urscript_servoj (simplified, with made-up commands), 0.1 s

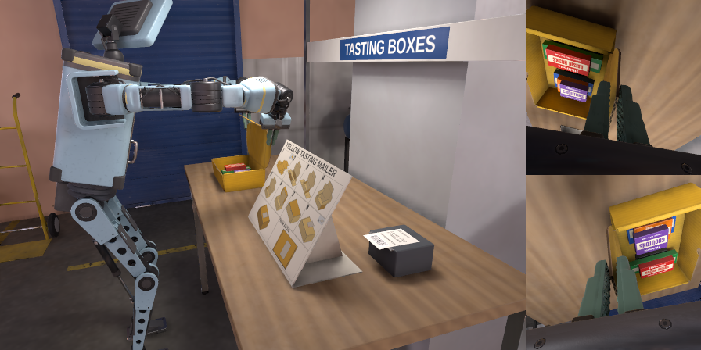R joints 106 28 -95 55 115 -81 -65, 611 -192 1008, -9 38 -92, -100 0 9, 9. L joints 94 25 -66 56 92 -92 -60, 612 172 1011, -7 -38 -92, 100 0 -7, 9. Torso joints 480. Base. Camera 178 -1508 1326, 27 91 -31, 95 -30 -4
right: servoj([1.8533, 0.4880, -1.6519, 0.9564, 2.0086, -1.4153, -1.1258])
right: rq_move(234)
left: servoj([1.6390, 0.4337, -1.1560, 0.9815, 1.6039, -1.5988, -1.0409])
left: rq_move(234)
set_torso([0.480])
set_base([0.000, 0.000, 0.0000])

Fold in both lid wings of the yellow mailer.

right: servoj([1.8482, 0.4892, -1.6495, 0.9588, 2.0050, -1.4055, -1.1312])
right: rq_move(255)
left: servoj([1.6372, 0.4349, -1.1582, 0.9891, 1.5974, -1.5920, -1.0324])
left: rq_move(255)
set_base([0.000, 0.000, -0.0001])
